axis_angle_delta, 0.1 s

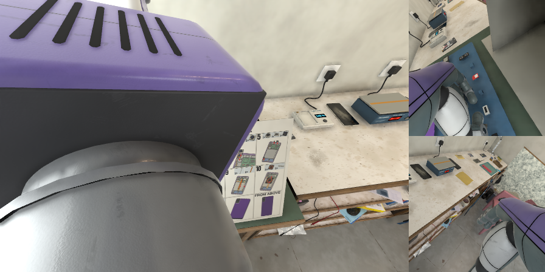R 355 -11 1266, 0 0 -100, 100 0 0, 96, tips 15 -12 123, 21 106 124, 4 106 125, -13 107 122. L 168 424 881, -2 -5 -100, -99 16 1, 7, tips 17 -31 107, 18 -63 108, 6 -44 74, -10 -40 66. Base. Head 70 50. Camera 66 73 1398, 22 61 -76, 94 -34 0

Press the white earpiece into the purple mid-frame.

right position: 0.0 0.0 0.0
left position: -0.2 -0.8 -0.5; gripper: 0.7; thumb: 0.0 0.0 0.0; index: 0.0 0.0 0.0; middle: 0.0 0.0 0.0; ring: 0.0 0.0 0.0
